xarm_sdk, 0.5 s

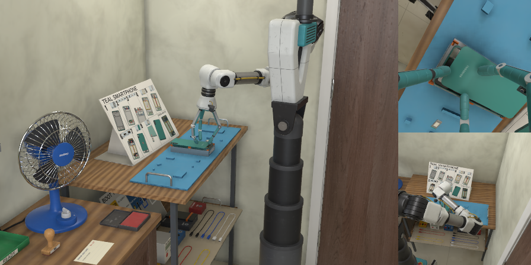R 439 -199 61, 10 5 -99, 98 18 11, 48, tips 0 -31 198, 26 14 198, -26 15 198. Base. Camera -507 1681 809, 43 -84 -32, -89 -46 1
arm.set_servo_cartesian([439.1, -198.9, 60.7, 173.6, -1.5, 100.7])
arm.set_gripper_position(231)
arm.move_thumb(0.0, -31.3, 198.4)
arm.move_index(25.9, 14.3, 197.9)
arm.move_middle(-25.6, 14.6, 198.2)
base.move(0.0, 0.0, 0.0)

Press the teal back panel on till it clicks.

arm.set_servo_cartesian([439.3, -199.2, 60.4, 174.8, -1.4, 100.8])
arm.set_gripper_position(178)
arm.move_thumb(0.0, -24.5, 199.4)
arm.move_index(20.9, 11.8, 199.0)
arm.move_middle(-20.8, 12.3, 199.2)
base.move(0.0, -0.1, 0.0)
